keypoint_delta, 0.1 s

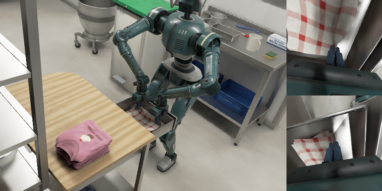R 138 1177 1507, 0 100 -1, 73 0 69, 3. L 256 1176 1382, 0 100 1, 71 -1 70, 4. Base. Camera 1892, 8 58 81, 99 -14 0

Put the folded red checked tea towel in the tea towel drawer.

R500502501504500503497500497 L500502500497500497503500503 B500500500
